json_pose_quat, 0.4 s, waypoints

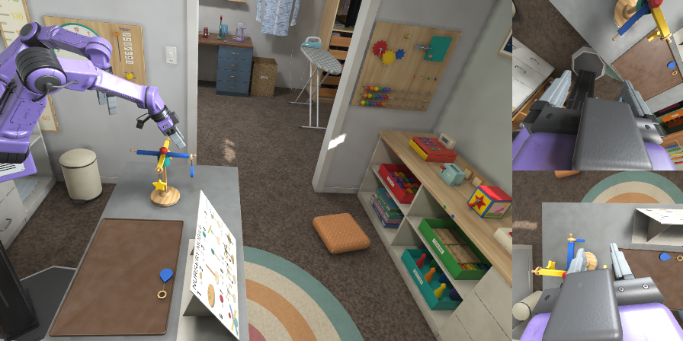R 588 -307 376, 47 -19 -86, -39 -92 -1, 46. L 419 -53 452, 0 0 -100, 0 -100 0, 94. Base. Camera 60 -1253 992, 59 58 -56, 75 -65 12
{"right": {"position": [0.588, -0.307, 0.376], "rotation": [0.046, 0.945, -0.196, 0.259], "gripper": 0.046}, "left": {"position": [0.419, -0.053, 0.452], "rotation": [0.001, 1.000, 0.000, 0.000], "gripper": 0.094}, "base": [0.000, 0.000, 0.000]}

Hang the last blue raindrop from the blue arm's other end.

{"right": {"position": [0.586, -0.307, 0.377], "rotation": [0.047, 0.944, -0.196, 0.260]}, "left": {"position": [0.417, -0.053, 0.453], "rotation": [0.002, 1.000, 0.000, 0.000]}, "base": [0.000, 0.000, -0.237]}
